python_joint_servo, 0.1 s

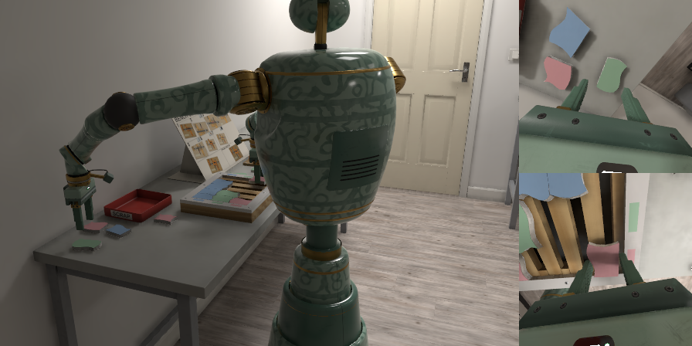R joints 43 2 -58 84 82 -130 57, 410 9 72, 0 -1 -100, 76 -64 1, 49. L joints 67 87 -99 72 119 -66 -122, 297 655 81, 0 0 -100, -85 52 0, 62. Torso joints 439. Base. Camera -1161 800 708, 84 -42 -33, -45 -89 -1
right.servo_j([0.746, 0.037, -1.018, 1.464, 1.424, -2.272, 0.994])
right.gripper.move(0.049)
left.servo_j([1.170, 1.524, -1.736, 1.262, 2.071, -1.149, -2.121])
left.gripper.move(0.062)
torso.move(0.439)
base.move(0.000, 0.000, 0.000)

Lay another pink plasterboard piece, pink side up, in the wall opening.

right.gripper.move(0.039)
left.servo_j([1.130, 1.488, -1.754, 1.192, 2.097, -1.093, -2.181])
